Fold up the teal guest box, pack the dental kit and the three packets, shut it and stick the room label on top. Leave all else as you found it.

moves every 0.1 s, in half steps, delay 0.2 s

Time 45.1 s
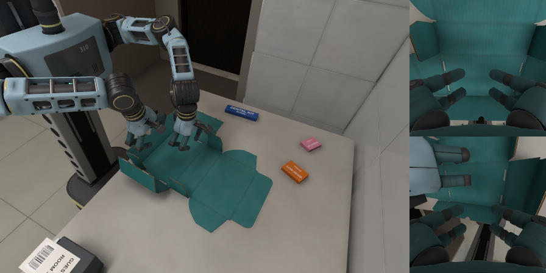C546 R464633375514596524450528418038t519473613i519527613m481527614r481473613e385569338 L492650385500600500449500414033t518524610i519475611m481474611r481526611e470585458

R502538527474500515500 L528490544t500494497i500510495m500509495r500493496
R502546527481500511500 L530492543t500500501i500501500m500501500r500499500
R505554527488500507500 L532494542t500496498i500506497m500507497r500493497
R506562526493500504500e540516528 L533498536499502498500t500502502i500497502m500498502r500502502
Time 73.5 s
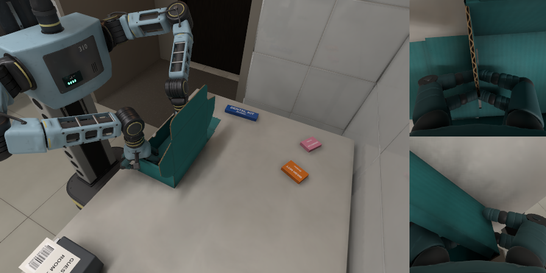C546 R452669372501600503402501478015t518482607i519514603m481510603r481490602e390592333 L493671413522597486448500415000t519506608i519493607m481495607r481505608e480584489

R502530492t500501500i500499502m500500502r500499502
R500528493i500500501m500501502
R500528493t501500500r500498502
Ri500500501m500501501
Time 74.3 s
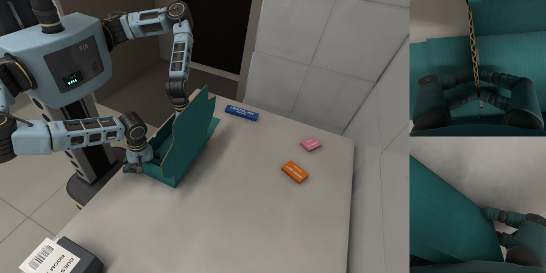C546 R453673372500600501403501476016t519482607i519514605m481512606r481489606e391594334 L493671414522597486448500415000t519506608i519493607m481495607r481505608e480584489

Ri500500501
hold
hold
hold
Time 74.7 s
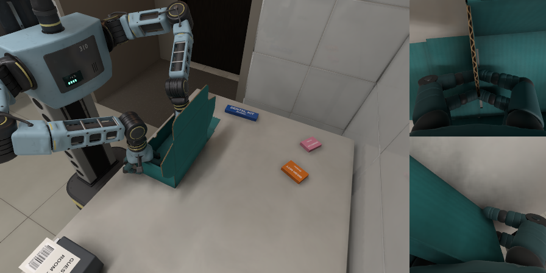C546 R453673371501600500403501476017t518481607i519515606m481513606r481488606e391594334 L493671413522597486448500415000t519506608i519493607m481495607r481505608e480584489

hold
R501516495503498505500t500502500i500497499m500497499r500502499 Lt500495497i500507495m500506495r500494495
R505510492503496505500t500505498i500493496m500493496r500506496 L501498497t500499500i500500499m500501500r500499500
L501492497t500502500i500498500m500498500r500502500
R504510495505498504500t500507497i500492496m500492496r500507497 L501478497t500501500i500499500m500499500r500501500
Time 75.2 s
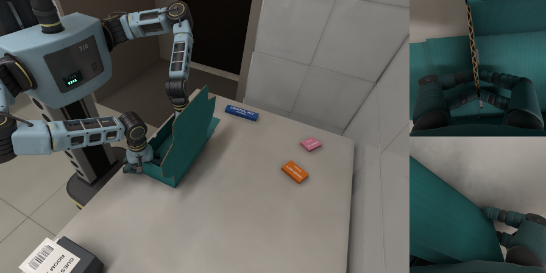C546 R453673371501600500403501476017t518481607i519515607m481513607r481488606e391594334 L493671413522597486448500415000t519506608i519493607m481495607r481505608e480584489

L499440498t500503499i500498499m500498499r500502499
L497404502500500500500t500500499i500500499m500500499r500500499
R497510499i500492495m500493495 L492392507496500505500t500513499i500487500m500487500r500513500
R497510499502500503500 L482404513491500512500t500522505i500477509m500478506r500522506
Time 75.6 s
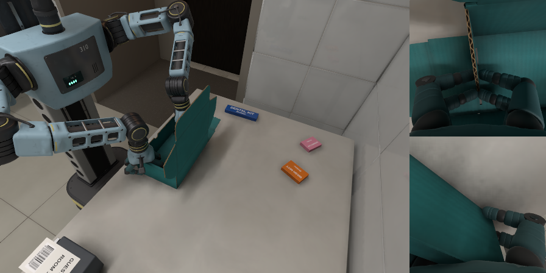C546 R454673371500600501403500474014t518483607i519514607m481511607r481491605e391594334 L493667413522597486448500415002t519508609i519490607m481493608r481507608e480582490

L472428523482502520500t500529514i500476516m500470515r500530515
L460452530477502528500t500521514i500482513m500477514r500523514e491504587
L452468537471502533500i500487509m500485510r500515510e488518595
L451474538469500534500t500504503m500493504r500507504
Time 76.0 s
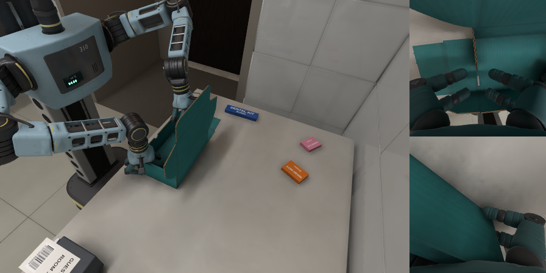C546 R454673371500600501404500474014t518483607i519514607m481511607r481491605e391594334 L491653414519597483448495415029t519523611i519477611m481480611r481520611e478577498

L449476539467500535500
L449478539468500537500
L447478540468502537500
L446478539468502537500
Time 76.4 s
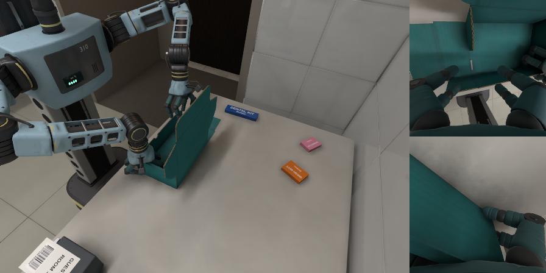C546 R454673371500600501404500474014t518483607i519514607m481511607r481491605e391594334 L483646420500594465450470419062t519539623i519461623m481461623r481539623e476581514

L446480539466502536500
L448484538467502535500
L455502534472500531500
L464528526477500525500
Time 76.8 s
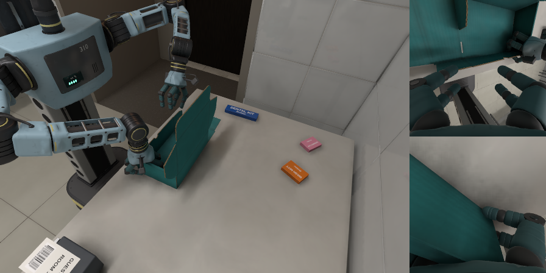C546 R454673371500600501404500474014t518483607i519514607m481511607r481491605e391594334 L474642427482584449458446427063t519540623i519461623m481460623r481540623e470589530

L477568516485500518500
Rr500506496 L489594509
L515580503
L536546498497500499500
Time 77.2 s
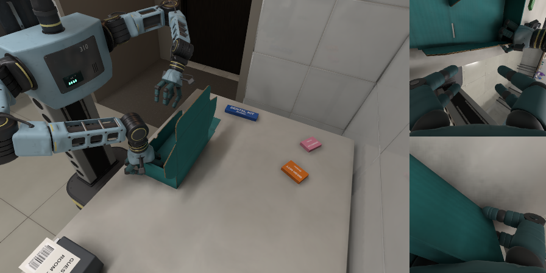C546 R454673371500600501404500474014t518483607i519514607m481511607r481491605e391594334 L467645431470572438467431436063t519540623i519461623m481460623r481540623e464595538

L548520488495500487500
L552510479488500475500
L547508465484500465500e511494484
L539506456481500460500
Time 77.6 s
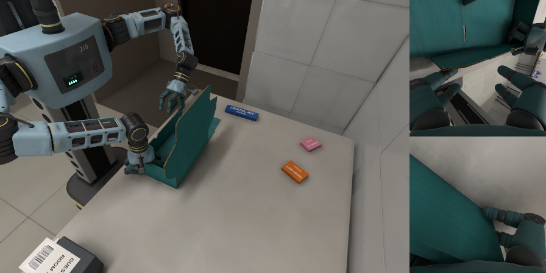C546 R454673371500600501404500474014t518483607i519514607m481511607r481491605e391594334 L471655431470570436468429438063t519540623i519461623m481460623r481540623e466598537

L526504445480498458500
L515500438480498458500
L506492439480500463500i500499500
L503482442483500468500i500500501
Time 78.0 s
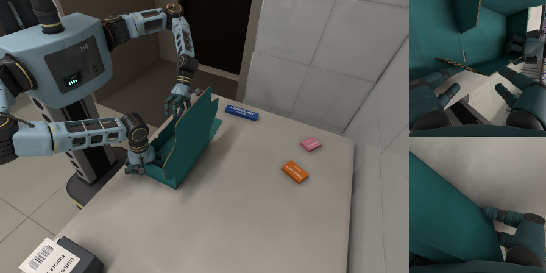C546 R454673371500600501403500474014t518484607i519514607m481511607r481491605e391594334 L479657424484569429453432444063t519540623i519460623m481460623r481540623e468597534

L504476451
L505472458495500491500
L502480457500500500500e521480457
L500488453501500506500
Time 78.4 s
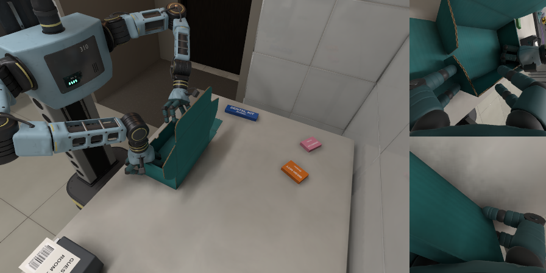C546 R454673371500600501403500474014t518484607i519514607m481511607r481491605e391594334 L480655415496564423441437450065t519540623i519458624m481460623r481540623e472595529

L497494463
hold
Lm500503500
L498500497
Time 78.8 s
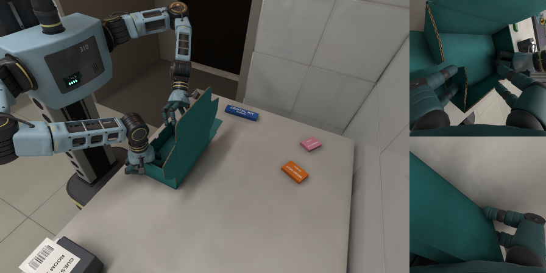C546 R454673371500600502403500474014t518484607i519514607m481511607r481491605e391594334 L481652408495564424442436450064t519540623i519460624m481458623r481540623e475593522

hold
hold
Lm500503500
hold
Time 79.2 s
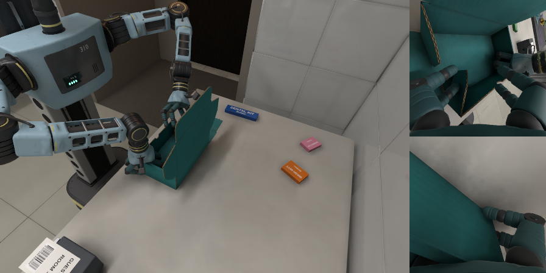C546 R454673371500600501403500474014t518484607i519514607m481511607r481491605e391594334 L481652407495564423442436450064t519540623i519460624m481459623r481540623e475592521

L494500490502500503500m500503500
L486500471506500510500
Rt500504498m500493495r500507495 L476500463510500517500m500503500
L466502466511500523500
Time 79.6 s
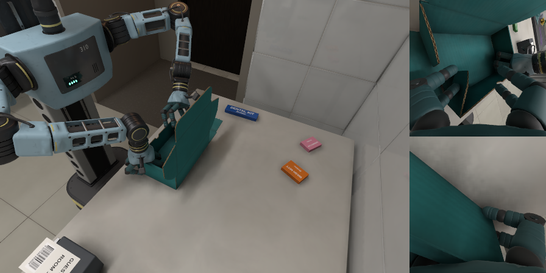C546 R454673371500600501403500474014t518484607i519514607m481511607r481491605e391594334 L480652406494564424443435450064t519540623i519460624m481460623r481540623e475592521

L466502478512500525500
L468500489511500523500
L476500495508500518500m500502500
hold
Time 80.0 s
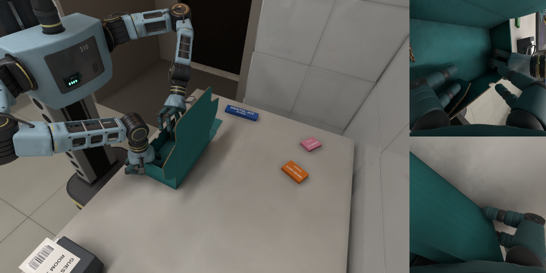C546 R454673371500600501403500474014t518483608i519513607m481511607r481491605e391594334 L475653402486568428451432445064t519540623i519460624m481461623r481540623e478592514

R497508499t500503499i500496498m500496498r500503498 L500500500499500498500m500502500
R497506499t500501500i500501500m500499500r500499500 L518498503493500483500m500501501
R497502499t500498500i500502500m500502500r500497500 L531498514487500473500
R497498499t500496500i500504500m500504500r500495500 L538498529485500470500
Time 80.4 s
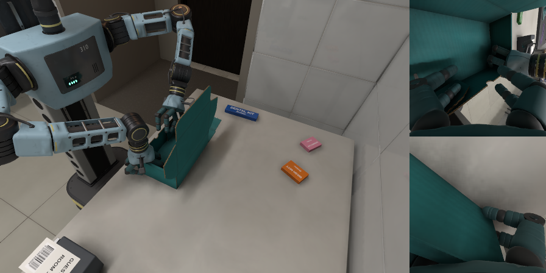C546 R454673371500600501404500474014t518483608i519514607m481511607r481491605e391594334 L474653401483569430454431444064t519540623i519460624m481461623r481540623e478592513

R497492499t500499500i500501500m500502500r500499500 L534498545486500471500
R497480499t500498500i500503500m500503500r500498500 L522498557490500478500m500499500e473504565
R496454500t500494502i500507501m500509501r500490502 L513498557
R496416500t500492502i500509502m500510502r500489503 L508500549498500497500m500499499
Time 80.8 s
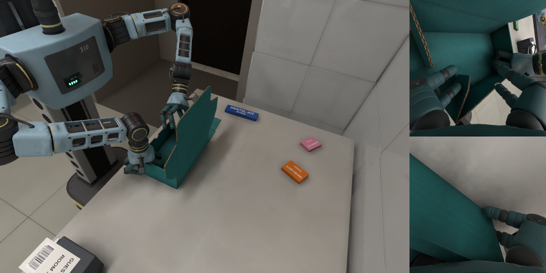C546 R454673370499600502403500474020t518480608i519516607m481514607r481488606e391594334 L480652406493565424443435449064t519540623i519460624m481462624r481540623e476593519

R499394503500496500500t500496501i500505501m500507501r500491503 L517506541506498506500t500488489i500514487m500512487r500487488
R503396505500490500500t500501500 L531514537516498519500t500487487r500487487
R511420510500480500500 L547520537522498529500i500512488m500511488r500488488
R516450516500468500500t500502499 L555524538525498534500t500499498i500500499m500500499r500500499
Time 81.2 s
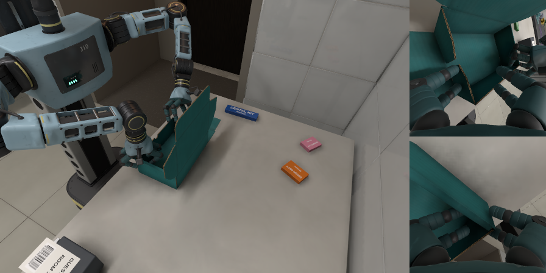C546 R454660371499600502404500473033t518474610i519523609m481522609r481478608e389589333 L483653414495565424443436449051t519533619i519466620m481466620r481534620e472594528

R521476520500460500500 L556524539525498534500t500497499i500504498m500504498r500496498
R522488522499456498500 L556524539526498533500t500498498i500502497m500502497r500498497
R520494523499454498500r500499500 L556524544525500531500t500492497i500508496m500508496r500492496
R523494524499452498500 L555524554524500525500t500498498i500506497r500493497
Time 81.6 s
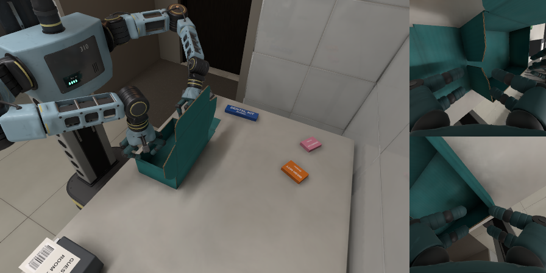C546 R457651373499600502410500456030t518477609i519523609m481523609r481478609e391586335 L492657421483573433455434440038t519527612i519473613m481473613r481527613e473596526

R523496524499452498500 L554526568521500516500t500496499i500502498m500502498r500497499
R523496524499452498500 L553528587517498506500i500502498m500502498r500498499e495502508
R521496525499452498500e526498524 L551530595516498500500t500496498i500505497m500505497r500496497e491500519
R523494524499454498500 L546530594513500495500t500499500i500501500m500501500r500499500
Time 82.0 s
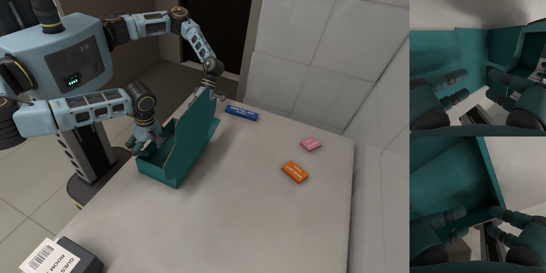C546 R461651377499600501425500434030t518477609i519523609m481523609r481477609e395586338 L501662430473577443464437431027t519522609i519479609m481478609r481521609e475597523

R523502524499456498500t500501500i500499500m500499500r500501500 L535534575t500498499i500504499m500504499r500495498
R520516523501460497500t500503499i500495498m500495498r500505498 L520540546507500496500t500500501i500499501m500499501r500501501
R516544519501468497500t500501500i500498500m500498500r500502500 L508538521
R511578515501480497500t500504498i500494497m500494497r500506497 Lm500499501
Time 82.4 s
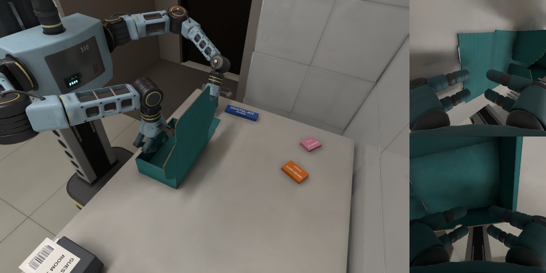C546 R465650380499600500442499418030t518477609i519523609m481523609r481477609e400586342 L508666444474581447464441428022t519520608i519481608m481481608r481519608e473598527

R507600512t500501500i500499500m500499500r500501500 Lr500501501
R503606510t500504499i500494498m500495498r500506498 L497502499
R501594506t500500501i500499501m500499501r500501501 Li500499501
R500576504t500503499i500495499m500495499r500505499 Lm500499501
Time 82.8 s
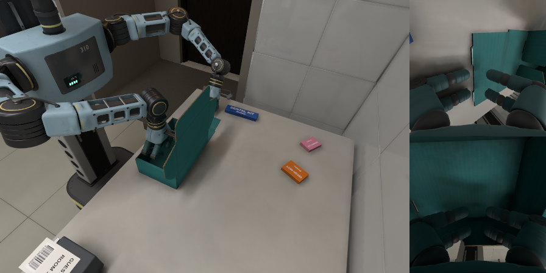C546 R468660383500600500455500411022t518480608i519519607m481518607r481481607e403591344 L509671446475582449463443426022t519519609i519481608m481481608r481520609e473599526

R498552501t500499501i500503502m500503502r500497502
R498528501 L496502498498500501500
Li500498502
Rt500497503i500504503m500505503r500495503
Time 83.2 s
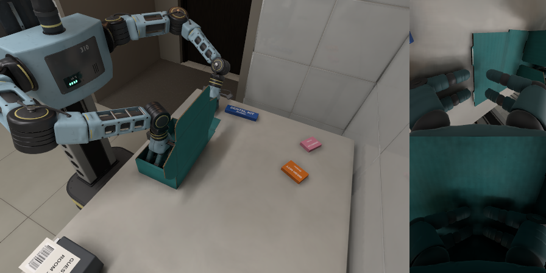C546 R468674384500600500455500411017t518483607i519516607m481516607r481484607e405598346 L509671447475582449463443426022t519519609i519481608m481481608r481520609e473599526

Ri500505503m500505503 Lm500498502
Rt500496504i500505504m500506504r500494504
Rt501495504i500506504 L498502497i500498502
Rm500507504r500494504 L494502482
Rt501494505i500507505m500507505r500493505 L492502470
Rt500494505m500507505 L489504465498498501500
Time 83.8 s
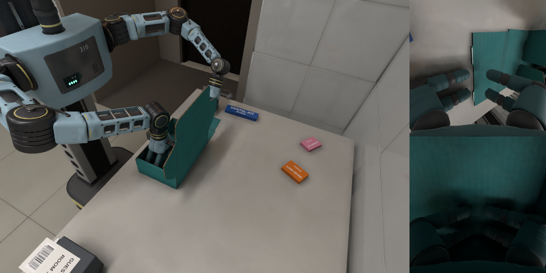C546 R468674384501600500455501411018t519483607i519517607m481517607r481483607e405598346 L509671446475582449463443426023t519519609i519481609m481481609r481520609e473599526

Rt499493505i500507505m500507505r500493505 L490504471m500498501
Rm500507505 L491502480
Rt499493504r500493504
Ri500506504 L493500483
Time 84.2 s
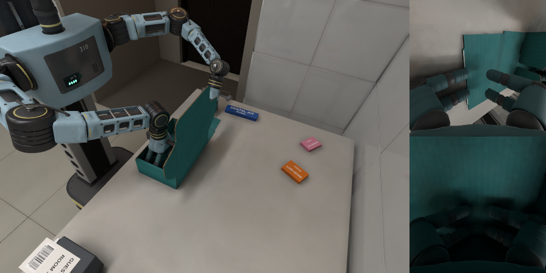C546 R468673385501600500455500411021t519482609i519519609m481519608r481481609e405598346 L508671443475582449464443426024t519519609i519479609m481479609r481520609e474599524

Rt500494504 L491500484
Ri500505504r500494504 L491498484i500502501m500502501
L492496486i500503501m500503501
Rr500495504 L492494486m500504501
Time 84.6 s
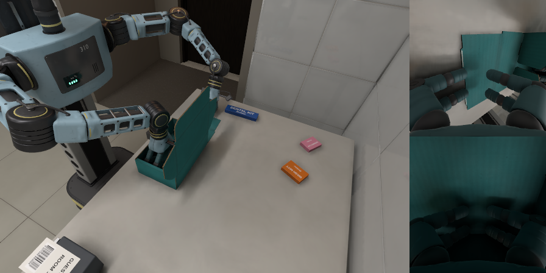C546 R468673385501600500455500411024t518480609i519521609m481520609r481479609e405598346 L508670442475582449464443426026t519519609i519477610m481477610r481520609e474599524

Rm500504504 L492490486i500505500m500505500
Rr500496503 L492486486i500506499m500507499
Ri500503503 L491482484497500502500i500508498m500508498
Rm500503504 L490476483i500509497m500509497
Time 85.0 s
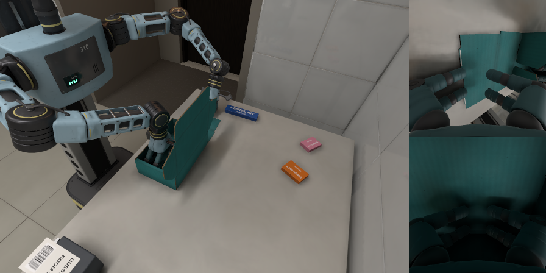C546 R468673384501600500455500411025t518480609i519521609m481521609r481479609e405598345 L508669442475582449464443426028t519519609i519475612m481475612r481520609e474599524

Ri500502503r500497503 L488472479497500502500i500509496m500510496
Rt501496503i500501503m500501504 L488468475495502503500i500510496m500510496
Ri500500502m500501503 L485466470i500509496m500510496
Rm500500503r500498502 L480466463495500503500i500508497
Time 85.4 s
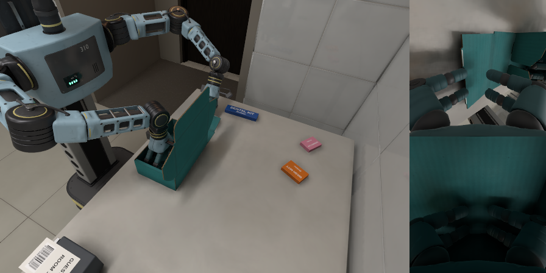C546 R468673384501600500455500411026t518480610i519522610m481522610r481479610e405597345 L507666441475582448465442427026t519519609i519477611m481477611r481520609e474598525

Rt499497502i500499502 L478468459495500503500
Rt499497502i500498501m500499502 L475474454i500502501m500503501e506488487
Rm500499502 L475478450497500502500i500499504m500500504e507488484
Rt500498501i500498501m500499502r500499501 L472480445497500502500i500496505m500497505e510488478
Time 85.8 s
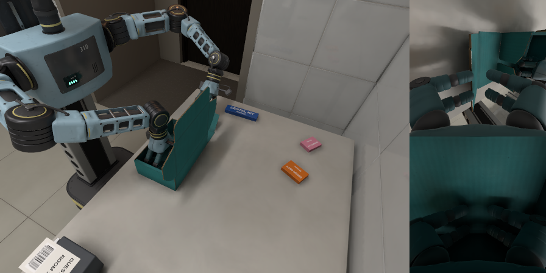C546 R468673384501600500455500411027t519479610i519522610m481522610r481479610e405597345 L505659437474580446465440428016t519519609i519487604m481487604r481520609e474596525

Rm500498502 L470484441t500502500i500492506m500492507r500502500e511490475
Rt499499501i500498501r500500501 L469492439497500502500i500489507m500490507e512492472
Ri500498500m500498501r500501500 L470502441495500503500t500504500i500485507m500485507r500504500
Rt500500501i500498500 L471512443493500504500i500484506m500484506
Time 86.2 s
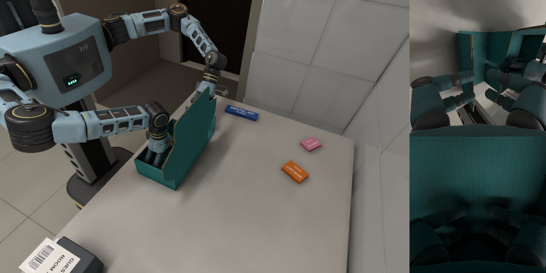C546 R468673384501600500455500411027t519478610i519521610m481521610r481478610e405597346 L501654429473579445465439429017t519520609i519487605m481488605r481520609e475594521

Rt500501500i500498500m500498501r500502500 L474518448491500505500t500504500i500482505m500483506r500504500
Ri500498500m500498501 L481518460490500506500t500503501i500482506m500482506r500503501
Rt500501500 L489506477488500507500t500503502i500492503m500489504r500503502
Rt500501501r500501501 L501500502489500504500i500496501m500491502r500503502
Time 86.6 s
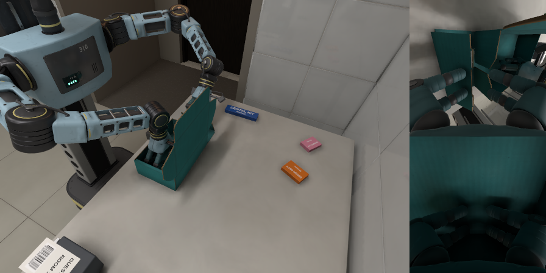C546 R468673384501600500455500411024t519479609i519519609m481520609r481479609e405598346 L497656420472577443466436431035t519524609i519473611m481473611r481524609e477594517

Rm500498502r500501501 L511500523490500503500
Rr500502501 L512500525t500501501i500500499r500501501
Ri500500501 Li500501499m500494500
Li500501499m500495500
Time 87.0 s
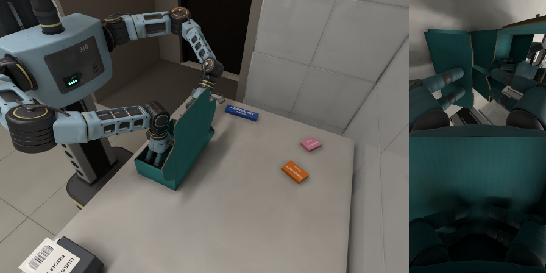C546 R468673384501600500455500411022t518480609i519519609m481519609r481480609e405598346 L497656420470573438468431435039t519527611i519471613m481470613r481527611e477596518

Rm500500502 L500500500m500495499
Ri500501501m500501502r500500501 Lm500496499
hold
Lm500496499
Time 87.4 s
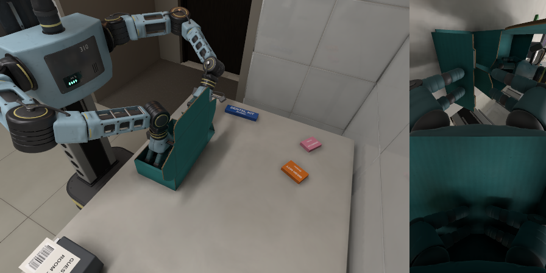C546 R468673385501600500455501411022t518481609i519519609m481518609r481481609e405598346 L498656422469572438468431435039t519527612i519472612m481471613r481527612e477597519

Rm500502502 Lm500496499
Rr500499501 L503508505t500501501i500499501m500494500r500502501
Ri500502502m500502503 L509520520498498501500
L514534529497498502500t500506505i500494505m500489504r500506505
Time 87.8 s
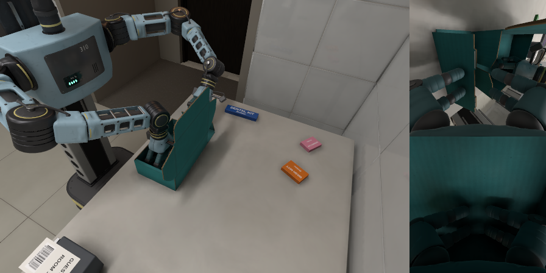C546 R468673385501600500455501411022t518481609i519519609m481518609r481481609e405598346 L498656422469572438468431436039t519527612i519473612m481472613r481527612e476597519

Rm500503503r500498502 L512546525t500505504i500495504m500488504
L506542515t500508507i500491507m500482507r500509507
L500530504t500506504i500493505m500483505
Rt500499502i500502502 L498512497t500506507i500490509m500484507r500507507
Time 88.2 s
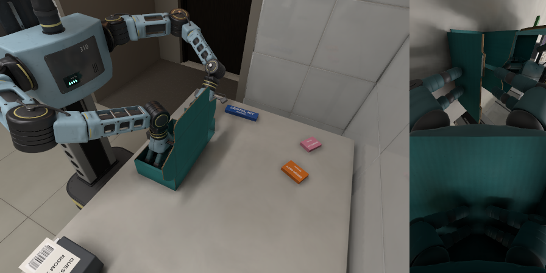C546 R468673385501600500455500411022t518481609i519519609m481518608r481481609e405598346 L500660426469571436469429436047t519532616i519469615m481468615r481531615e476599521

Rm500504504 L495498491i500492508m500496504r500504505
Ri500503502r500497502 L494490490m500500503
L494486490t500501501i500498504m500502502
L493476488
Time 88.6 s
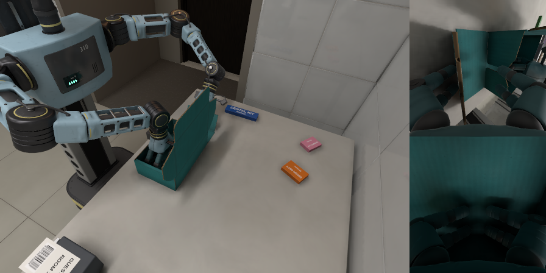C546 R468673385501600500455501411022t518481609i519519609m481518608r481481609e405598346 L500663426470571436469429436065t519539623i519458623m481457622r481539622e476600521

Rt500498502i500503503m500505504 L494464485i500501501m500504501
Rr500496503 L492452482i500503500m500505501
L489444477i500505499m500507500e501476495
L482440466i500506498m500507500e502472492
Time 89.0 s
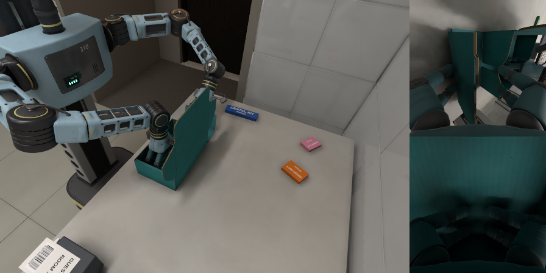C546 R469673385501600500455500411022t518481609i519519609m481519609r481481609e405598346 L499659425470571437469430436070t519540624i519454627m481456624r481540623e476599521

L475438454498502497500i500507498m500507499
Rt500497502r500495503 L469440444495502491500i500506498m500506499
Rm500506504 L463446433492502486500i500506498
Ri500504503 L459456427490500483500m500504500
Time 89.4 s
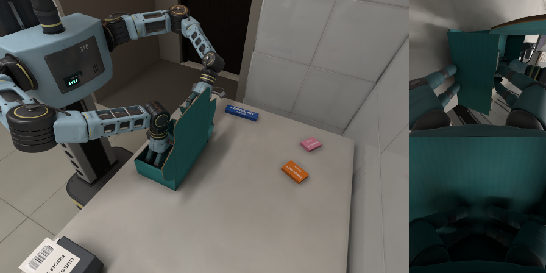C546 R469673385501600500455500411022t518481609i519519609m481519609r481481609e405598346 L497649420470571436468430436066t519540624i519458625m481460624r481540623e476595520

Rm500506505r500495503 L454468422489500481500i500502499m500503500
Rm500507505 L469474455489500481500i500499500
Rt501497503 L498472513489500481500i500498500m500502500
Ri500505504r500495503 L526472568489500481500t500498500i500500499m500501500r500498500
